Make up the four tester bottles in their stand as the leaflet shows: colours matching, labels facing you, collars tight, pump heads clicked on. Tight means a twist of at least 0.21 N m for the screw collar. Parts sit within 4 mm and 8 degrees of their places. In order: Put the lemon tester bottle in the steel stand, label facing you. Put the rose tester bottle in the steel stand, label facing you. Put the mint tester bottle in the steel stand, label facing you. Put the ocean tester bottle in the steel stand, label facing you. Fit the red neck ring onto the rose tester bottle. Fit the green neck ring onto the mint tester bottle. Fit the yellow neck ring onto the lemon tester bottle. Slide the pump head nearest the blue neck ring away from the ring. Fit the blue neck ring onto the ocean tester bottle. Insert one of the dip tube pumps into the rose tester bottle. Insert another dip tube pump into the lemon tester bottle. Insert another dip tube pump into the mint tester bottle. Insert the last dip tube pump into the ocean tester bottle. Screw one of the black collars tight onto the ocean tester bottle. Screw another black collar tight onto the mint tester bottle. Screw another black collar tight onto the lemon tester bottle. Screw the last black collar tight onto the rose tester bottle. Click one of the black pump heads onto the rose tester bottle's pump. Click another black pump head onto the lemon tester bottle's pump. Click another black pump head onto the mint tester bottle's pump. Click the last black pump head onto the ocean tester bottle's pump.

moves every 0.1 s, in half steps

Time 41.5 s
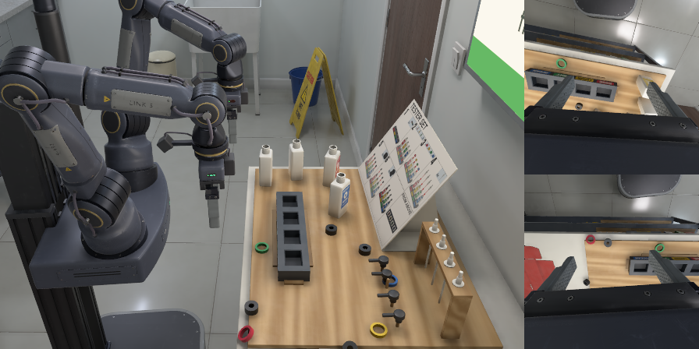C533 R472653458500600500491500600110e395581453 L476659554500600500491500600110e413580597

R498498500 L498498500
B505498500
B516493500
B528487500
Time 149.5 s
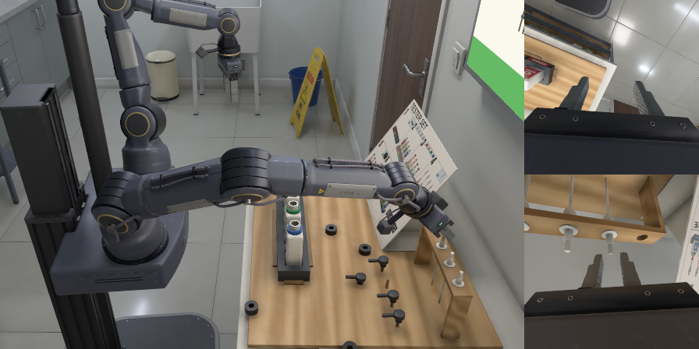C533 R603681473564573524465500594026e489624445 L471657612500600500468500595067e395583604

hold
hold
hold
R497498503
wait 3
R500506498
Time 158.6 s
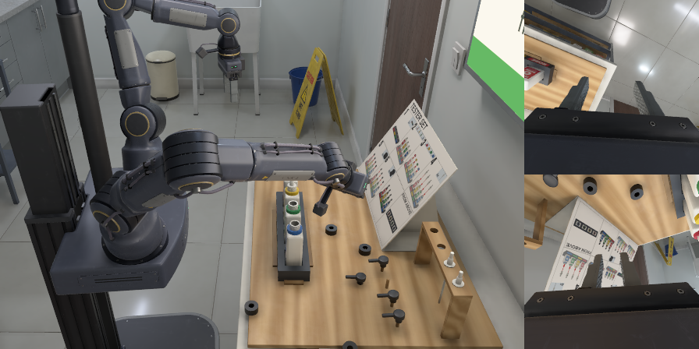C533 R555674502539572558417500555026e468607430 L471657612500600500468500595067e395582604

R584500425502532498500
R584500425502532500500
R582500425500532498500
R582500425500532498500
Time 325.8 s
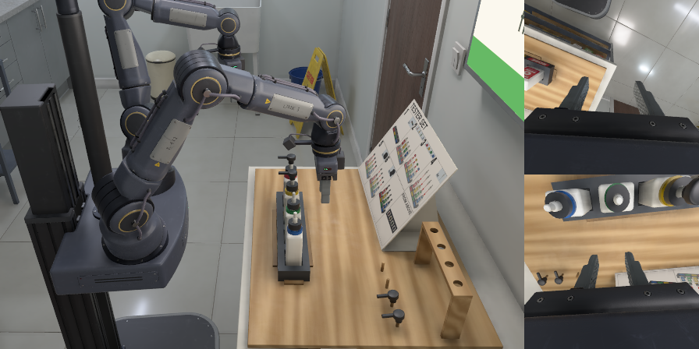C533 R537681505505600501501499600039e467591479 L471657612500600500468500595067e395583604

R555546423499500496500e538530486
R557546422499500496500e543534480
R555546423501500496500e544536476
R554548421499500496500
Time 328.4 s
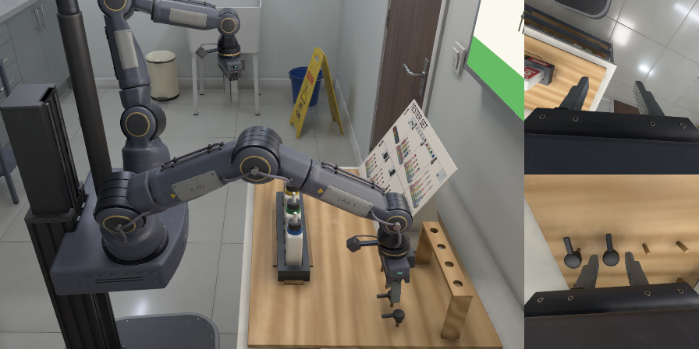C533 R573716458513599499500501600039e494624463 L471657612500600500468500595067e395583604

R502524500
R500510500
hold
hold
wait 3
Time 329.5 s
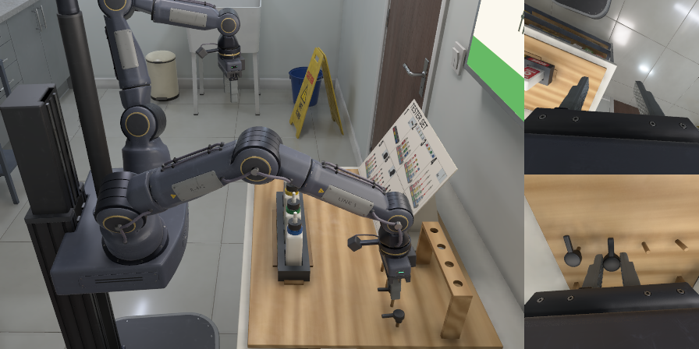C533 R573712458513599500500501600024e494623463 L471657612500600500468500595067e395583604

R472420522499500504500
R455418538499500504500
R442426552501500504500
R433438558501500506500
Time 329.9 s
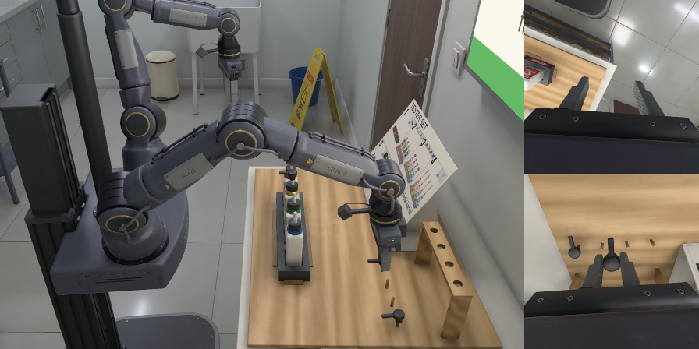C533 R565696466511599499500501600024e485609466 L471657612500600500468500595067e395583604

R428450563499500506500
R424458566499500506500
R423464568501500506500
R421466570501500506500
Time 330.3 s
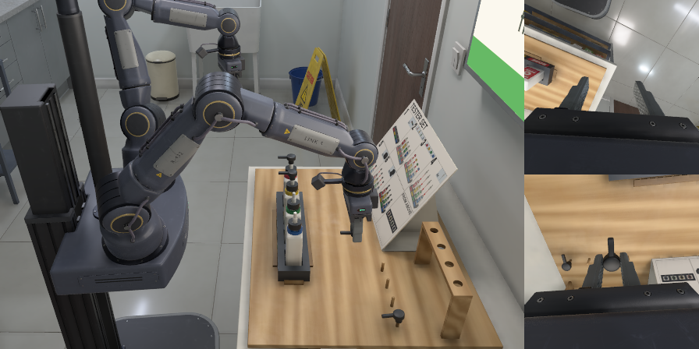C533 R550687479507600499500501600024e474597470 L471657612500600500468500595067e395583604

R421468570501500506500
R421470568501502506500
R421470568501502506500
R423470568499500506500
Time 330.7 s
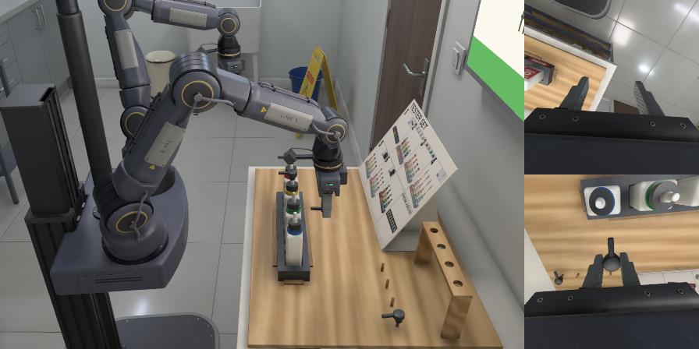C533 R533680494504600500500500600024e463589473 L471657612500600500468500595067e395583604

R421468568
R424470566501500504500
R443480549501500504500
R465492528501500504500
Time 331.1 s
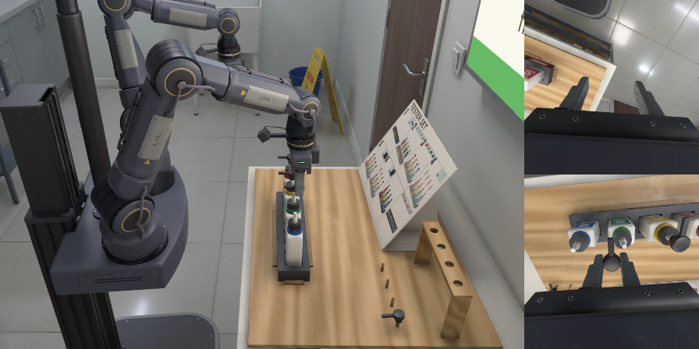C533 R518675507501600500500500600024e454584475 L471657612500600500468500595067e395583604

R486498511
R494500501
hold
hold
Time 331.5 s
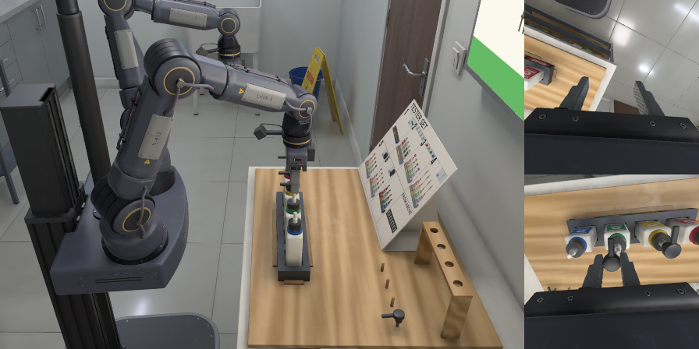C533 R517675509500600500500500600024e454584475 L471657612500600500468500595067e395583604

hold
hold
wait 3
R498500500501500512500
R497500503502500526500
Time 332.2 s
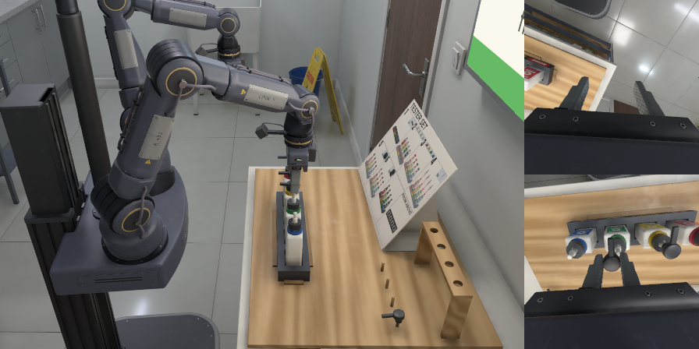C533 R517675509494600500501500600024e455584475 L471657612500600500468500595067e395583604

R497500505501500533500
R495500505501500533500
R493500506500500531500
R495498503500500531500
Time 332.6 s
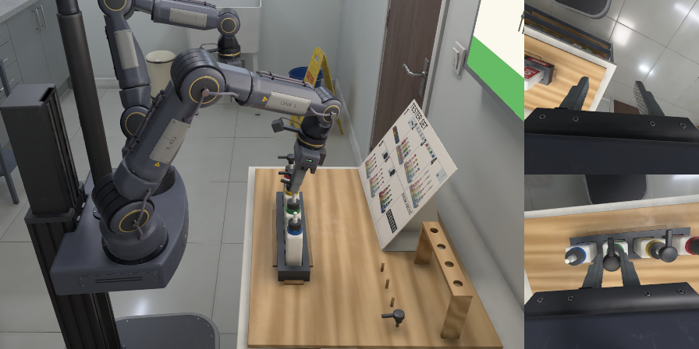C533 R516675510471596500501500600024e465590479 L471657612500600500468500595067e395583604

R495498503499498533500
R495498503499500533500
R495498505500500531500
R497498505502500528500
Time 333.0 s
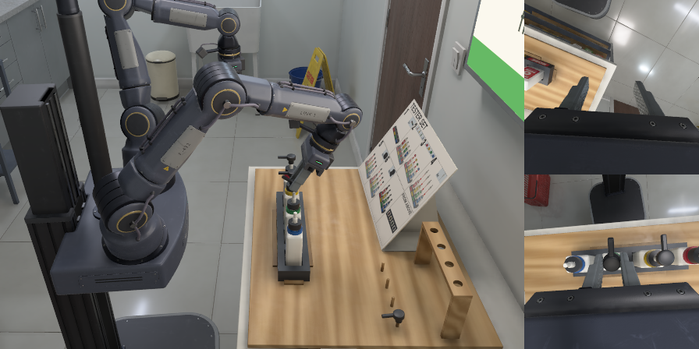C533 R516675511450586500500500600024e475598483 L471657612500600500468500595067e395583604

R496502501500500518500
R498506498
R498508498
R498510498
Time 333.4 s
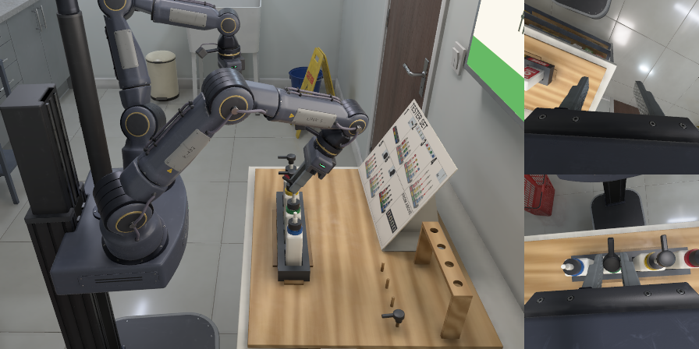C533 R515676512445583500500501600024e479602484 L471657612500600500468500595067e395583604

R498512498
R498512498
hold
hold
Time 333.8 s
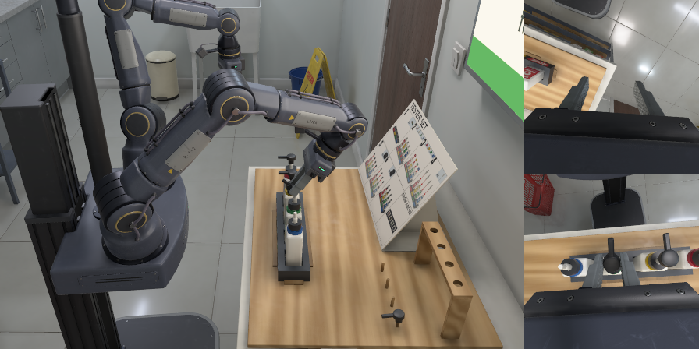C533 R515678512445583500500501600024e479602485 L471657612500600500468500595067e395583604

hold
R500506498
R500512498
R498516498
R498520498
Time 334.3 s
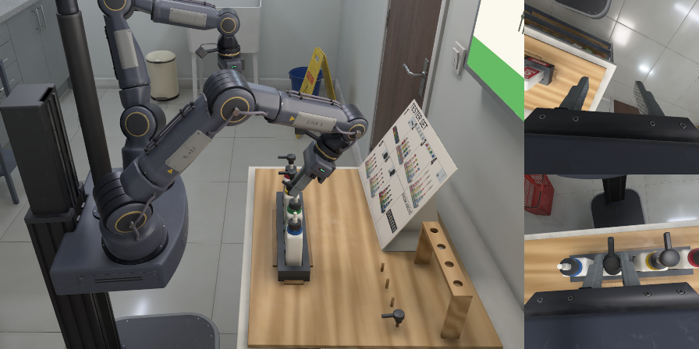C533 R515679512445583500500500600025e480603485 L471657612500600500468500595067e395583604

R498518498
hold
R498498498
R498490498
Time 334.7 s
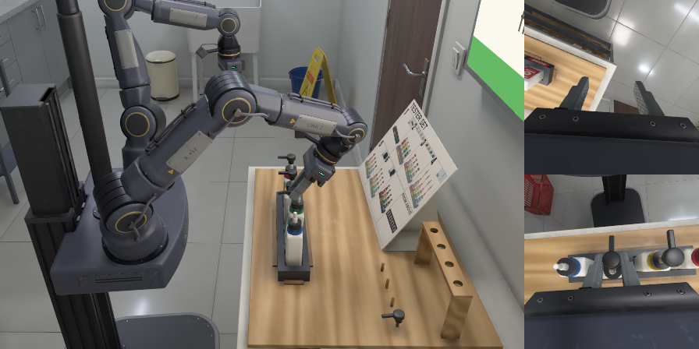C533 R515681512445583500500501600024e480603485 L471658612500600500468500595067e395583604

hold
hold
hold
R500502498
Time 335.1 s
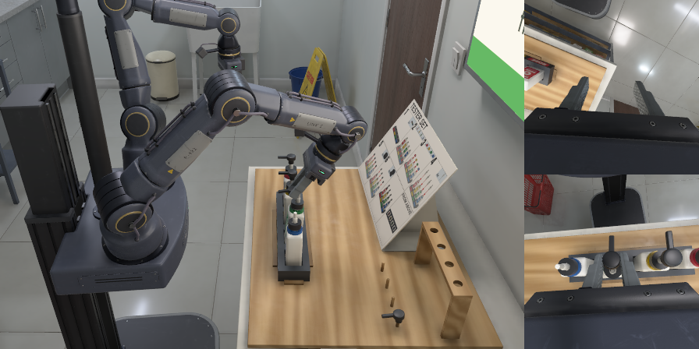C533 R515680512445583500500501600024e480603485 L471657612500600500468500595067e395583604

R500506498
R498510498
R498510498
hold
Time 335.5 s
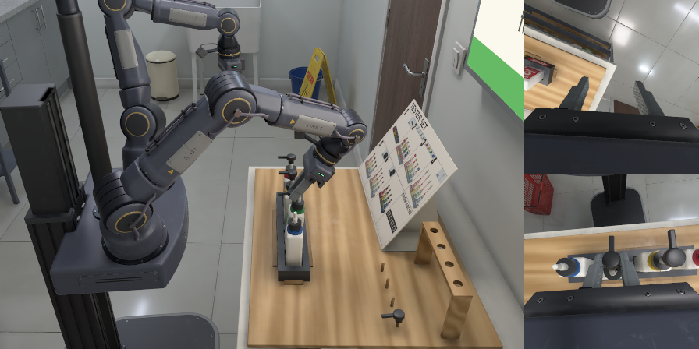C533 R515682512445583499500501600024e480603485 L471657612500600500468500595067e395583604

hold
R500492498
R500484498
hold
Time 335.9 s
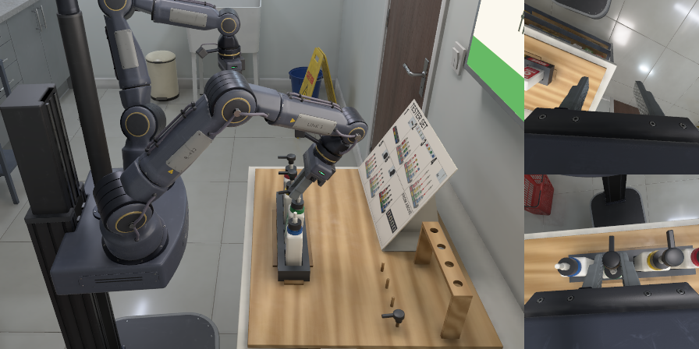C533 R515681511445583500500501600024e480603485 L471657612500600500468500595067e395583604

R498494500
hold
hold
R498504498
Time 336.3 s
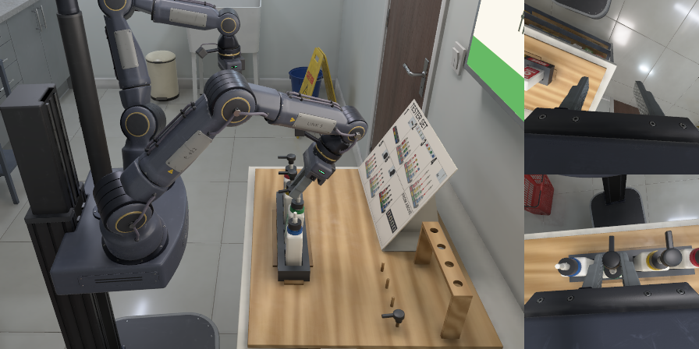C533 R515680512445583500500501600024e480603485 L471657612500600500468500595067e395583604

R498510498
R498514498
R500512498
R500508498
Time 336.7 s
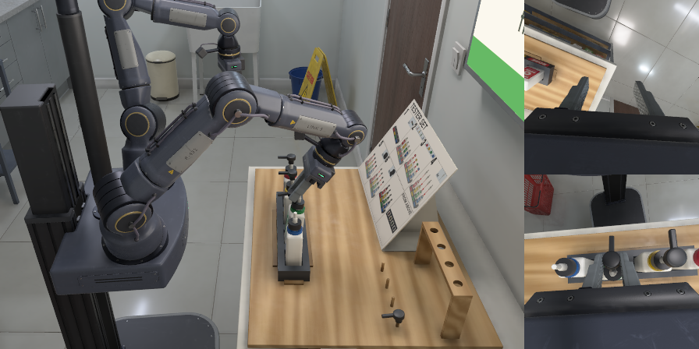C533 R515683512445583499500501600024e480604485 L471657612500600500468500595067e395583604

R500502498
R500488498
R500478498
R500480498
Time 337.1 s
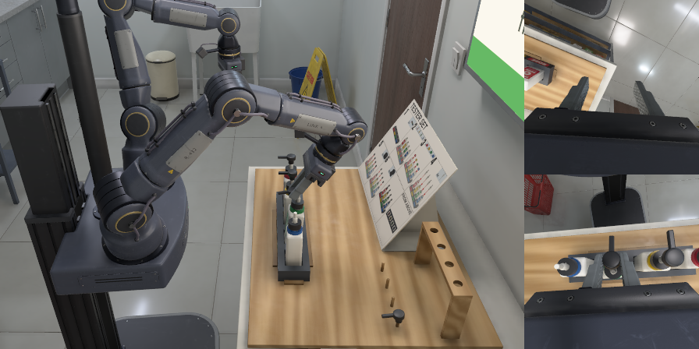C533 R515681511445584500500501600024e480603485 L471657612500600500468500595067e395583604

hold
hold
hold
R492498500
R487496499
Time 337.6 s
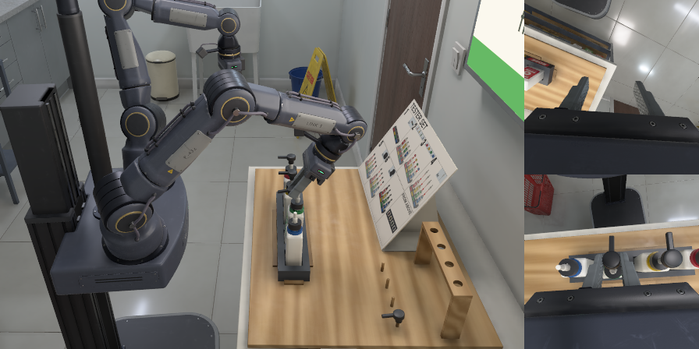C533 R515680512445583500500501600024e479603485 L471657612500600500468500595067e395583604

R484494499
R485492499
R489484498
R496476499
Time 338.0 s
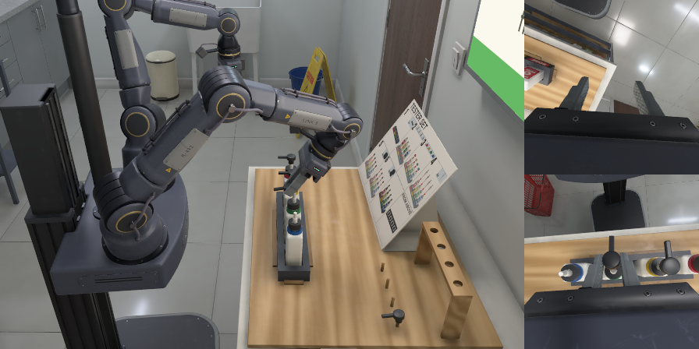C533 R512678511445583500500501600024e477600484 L471657612500600500468500595067e395583604

R500464500500504502500
R507456496501510504500
R532470487501518506500
R559496479502528508500
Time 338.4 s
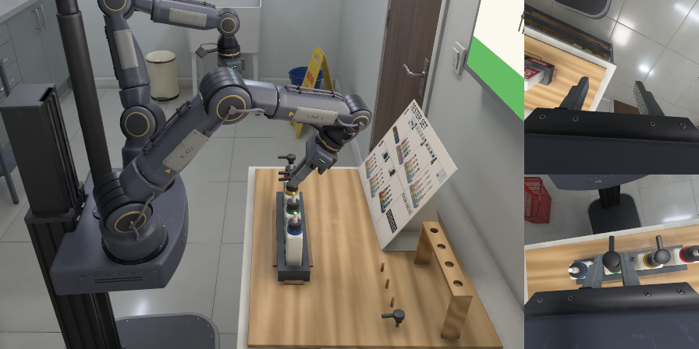C533 R517671510443582505510500600024e478601483 L471657612500600500468500595067e395583604

R572532474502534510500
R574558474502536510500
R571576477502538510500
R565582480504538507500
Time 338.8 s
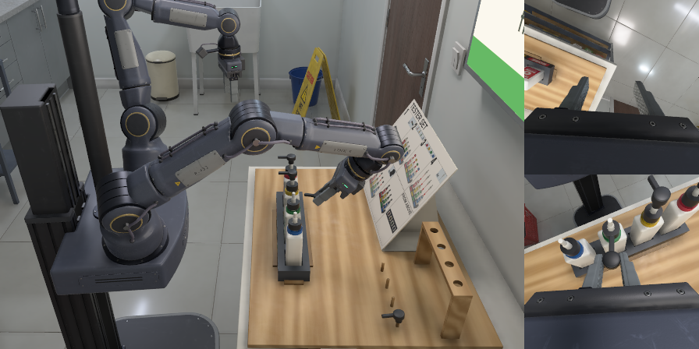C533 R533684506440577522535501594024e491617480 L471657612500600500468500595067e395583604

R557590481506538507500
R550594485506538507500
R541598489506538507500
R533602493506538507500
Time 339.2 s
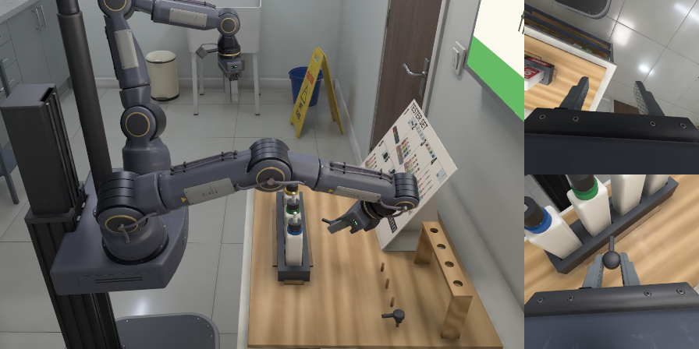C533 R543703503444572541559500581024e500637475 L471657612500600500468500595067e394583604

R522594497505534505500
R513582501505528505500
R504554501502518502500
R500532500502508500500
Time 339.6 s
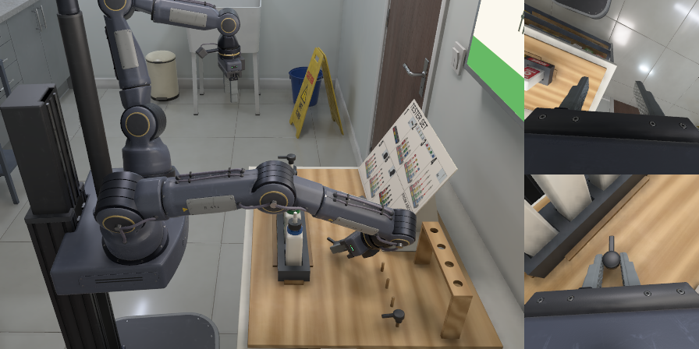C533 R546719503450569552572500569024e502648471 L471657612500600500468500595067e394583604

hold
hold
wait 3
R496498501
hold
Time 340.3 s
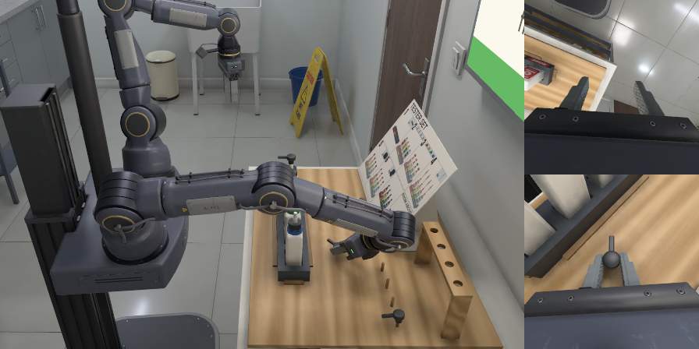C533 R546719503450569552572500569024e502648470 L471657612500600500468500595067e395583604

hold
hold
R498500498
R498504498
R498508498
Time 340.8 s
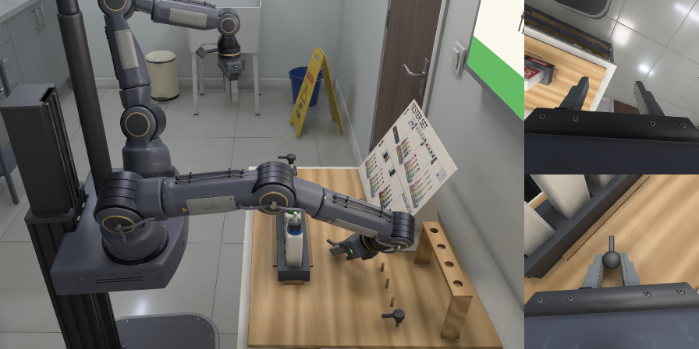C533 R546720503450569552572500569024e502648470 L471657612500600500468500595067e395583604

R498508500
R498508500
R498508500
R498508498
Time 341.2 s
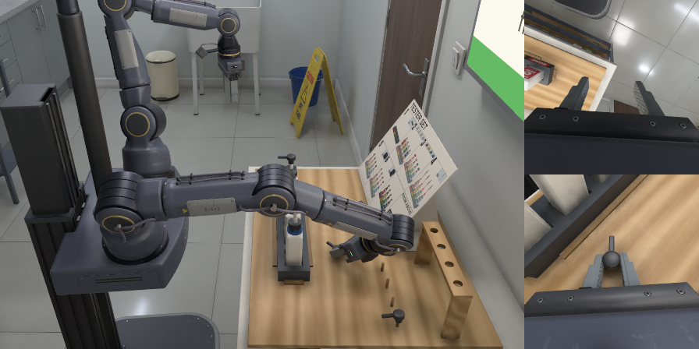C533 R546722503450569552572500569024e503650470 L471657612500600500468500595067e395583604

hold
hold
hold
R498498500500500500515
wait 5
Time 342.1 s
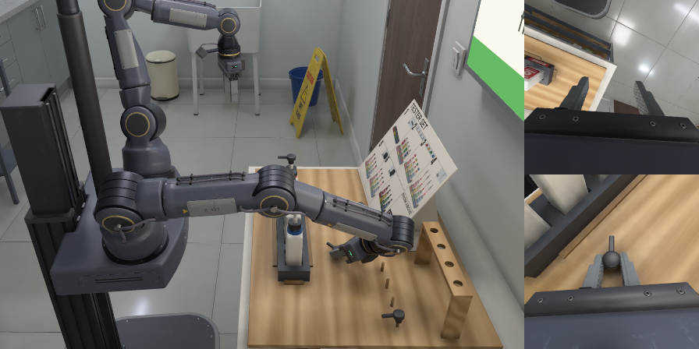C533 R546722503450569552572500569024e503651470 L471657612500600500468500595067e395583604

R498498498
hold
hold
hold
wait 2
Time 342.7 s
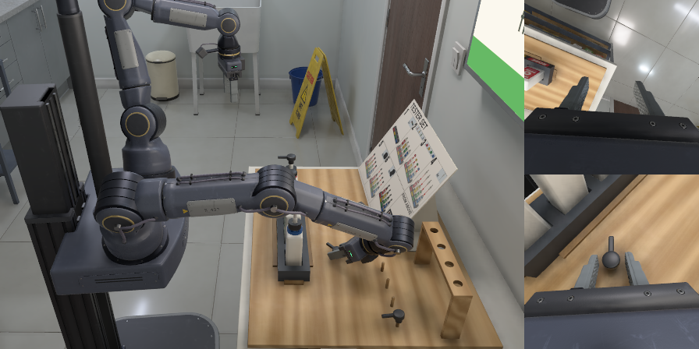C533 R546722503450569552572500569039e503651470 L471657612500600500468500595067e395583604

R498496500495500495500
R498494500488502490500
R498490498480502484500
R500490498477502478500e483424526
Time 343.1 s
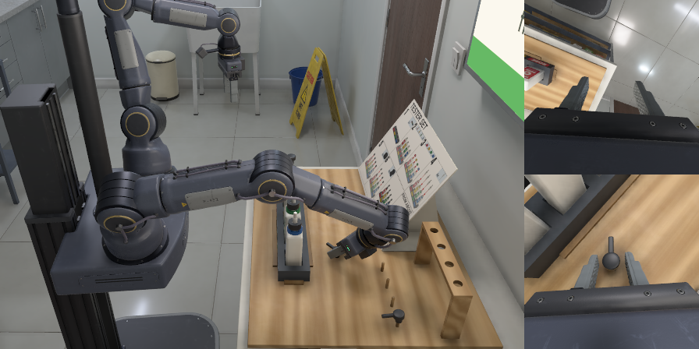C533 R546721503457578545573501568039e501642472 L471657612500600500468500595067e395583604

R500488498475502477500e475420536
R500488498473502477500e471426537
R500488498473504477500
R500488498472504475500
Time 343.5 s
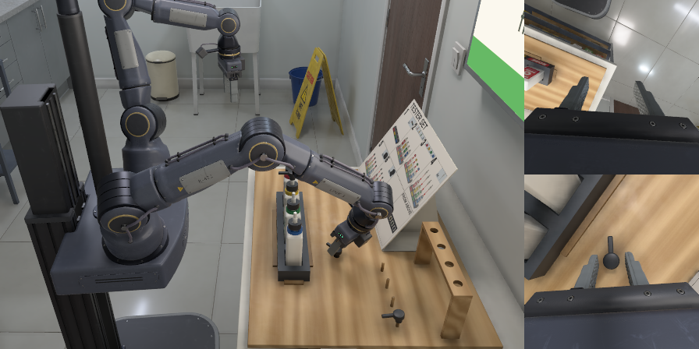C533 R546719503473592530575501566039e496626479 L471657612500600500468500595067e395583604

R499488496475502477500
R499488496475502477500
R500488498472502475500
R498488498473502477500
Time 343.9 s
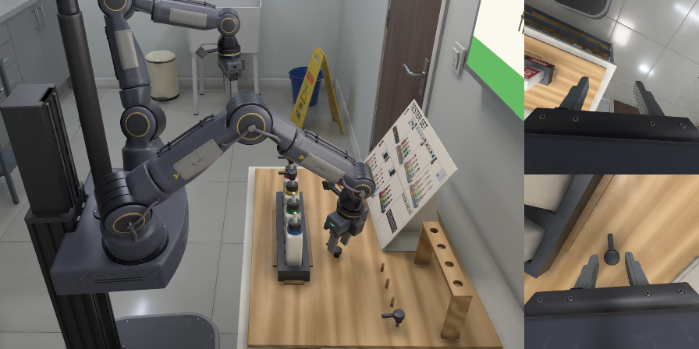C533 R546717503490599511576500565039e489615487 L471657612500600500468500595067e395583604

R498488498477502478500
R500490498480502482500
R500494498488502490500
hold
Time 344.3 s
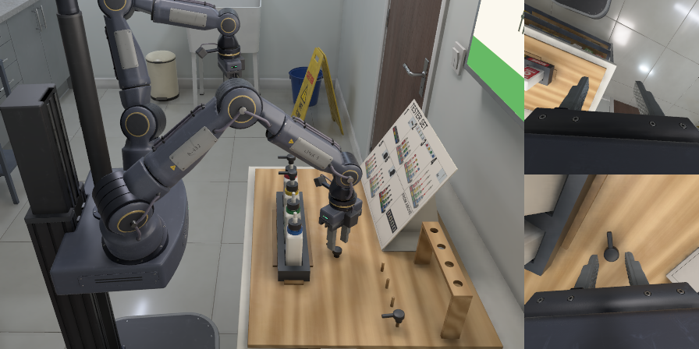C533 R546716502500600500577500564039e483610495 L471657612500600500468500595067e395583604

hold
R498498498
R498500498
R498506498
R498518498
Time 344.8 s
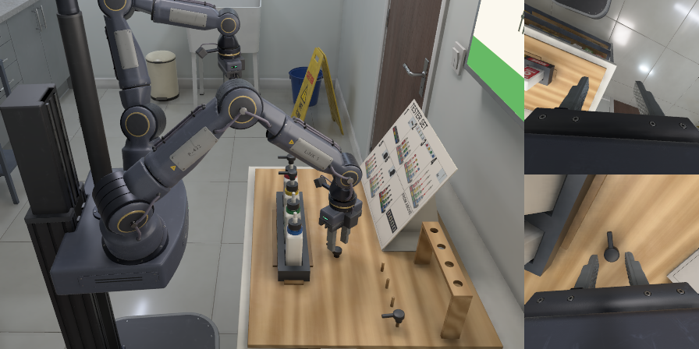C533 R546717502500600500577500564039e484611495 L471657612500600500468500595067e395583604

R498530498498500502500
R498534498500500502472
R500524500500500500500
hold
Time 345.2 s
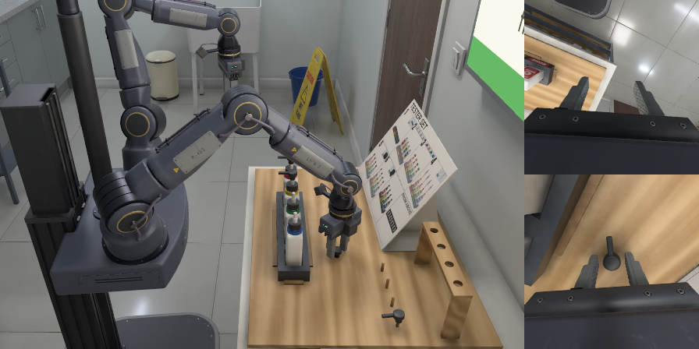C533 R546723502499600499577501564039e486614496 L471657612500600500468500595067e395583604

R498500500
hold
hold
hold
hold
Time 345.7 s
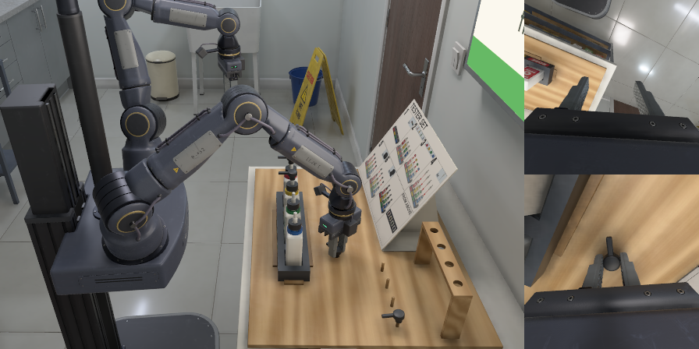C533 R546723503499600499577501564024e486615496 L471657612500600500468500595067e395583604

R500484498
R498466498500498500500
R498442498500488500500
R496422499500474500500
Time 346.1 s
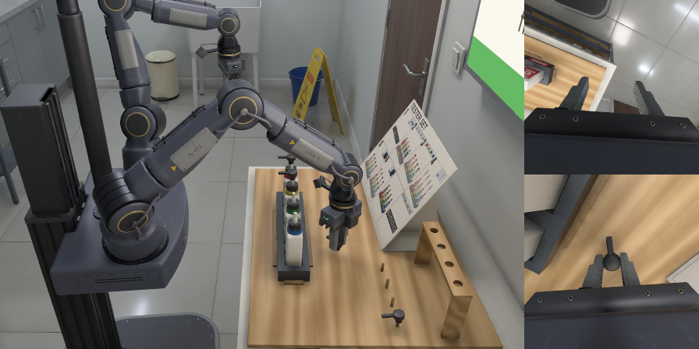C533 R546714502499600499573501568024e484611495 L471657612500600500468500595067e395583604

R490402500502462500500
R484394501502456500500
R472390504500452500500
R459396507500452500500
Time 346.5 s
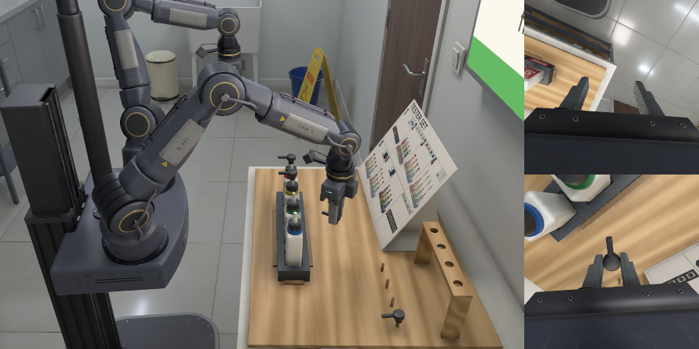C533 R542692503500600500547500588024e475600490 L471657612500600500468500595067e395583604

R439406511500452500500
R421426515500454500500
R406440520500452500500
R404456519500454502500
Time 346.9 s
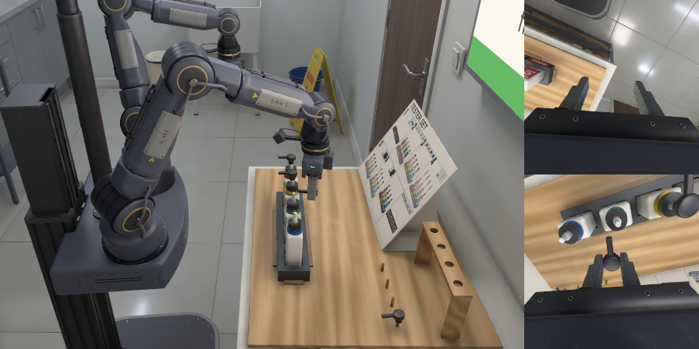C533 R525677507501600500514500599024e460587482 L471657612500600500468500595067e395583604

R423474515500466502500
R453490508500480502500
R478498505
R492500502500498500500
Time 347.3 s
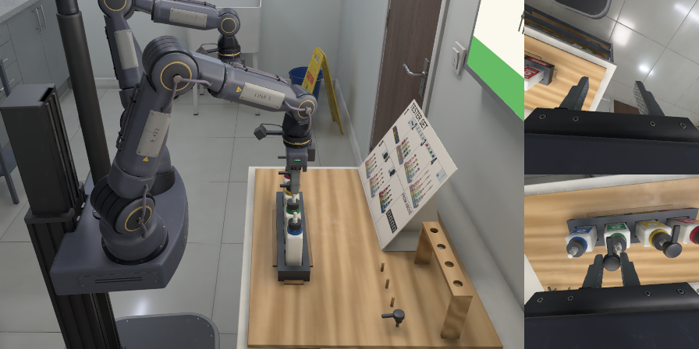C533 R517675509500600500501500600024e452583478 L471657612500600500468500595067e395583604

hold
R498498498
hold
R499500504
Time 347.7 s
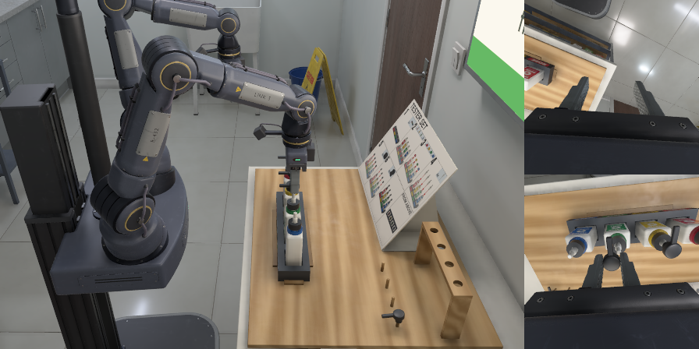C533 R517675509500600500501500600024e452583478 L471657612500600500468500595067e395583604

R498504511
R497504515
R497504513502500500500
R497504507
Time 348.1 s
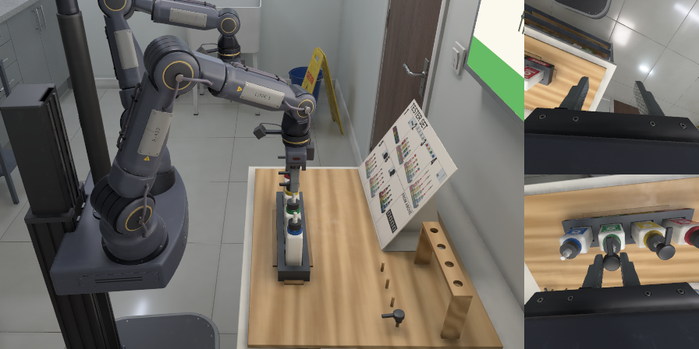C533 R517676512500600501501499600024e453584479 L471657612500600500468500595067e395583604

R496506501
R498510498
R498512498
hold
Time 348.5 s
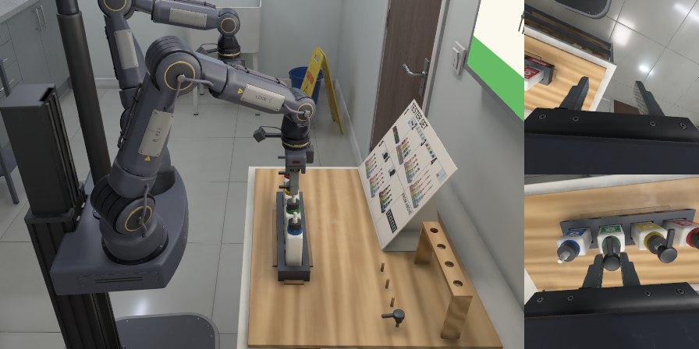C533 R516678512500600501501499600024e454584480 L471657612500600500468500595067e395583604

hold
hold
R500506498
R500514498
R498518498
